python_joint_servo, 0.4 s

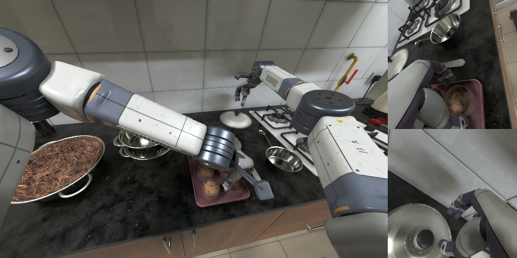R joints 101 31 -101 29 100 -59 -1, 786 -408 970, -1 0 -100, 100 -3 -1, 48, tips 15 16 124, 24 78 126, 6 79 125, -10 41 66, -21 39 59. L joints 121 -1 -106 114 78 -41 64, 337 -186 920, -1 0 -100, -44 90 1, 66, tips 15 -7 124, 24 -88 125, 6 -87 125, -10 -40 66, -22 -39 60. Torso joints 573. Base. Head -10 37. Camera 136 -15 1299, 79 -14 -60, -17 -98 0
right.servo_j([1.770, 0.541, -1.769, 0.501, 1.744, -1.038, -0.017])
right.gripper.move(0.048)
right.move_thumb(0.015, 0.016, 0.124)
right.move_index(0.024, 0.078, 0.126)
right.move_middle(0.006, 0.079, 0.125)
right.move_ring(-0.010, 0.041, 0.066)
right.move_little(-0.021, 0.039, 0.059)
left.servo_j([2.119, -0.014, -1.848, 1.991, 1.368, -0.713, 1.116])
left.gripper.move(0.066)
left.move_thumb(0.015, -0.007, 0.124)
left.move_index(0.024, -0.088, 0.125)
left.move_middle(0.006, -0.087, 0.125)
left.move_ring(-0.010, -0.040, 0.066)
left.move_little(-0.022, -0.039, 0.060)
torso.move(0.573)
base.move(0.000, 0.000, 0.000)
head.move(-0.175, 0.647)

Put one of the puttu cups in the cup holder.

right.move_index(0.023, 0.079, 0.126)
right.move_middle(0.007, 0.079, 0.125)
left.servo_j([2.095, -0.024, -1.867, 1.996, 1.313, -0.709, 1.152])
left.move_middle(0.007, -0.087, 0.125)
left.move_ring(-0.010, -0.041, 0.066)
left.move_little(-0.021, -0.039, 0.060)
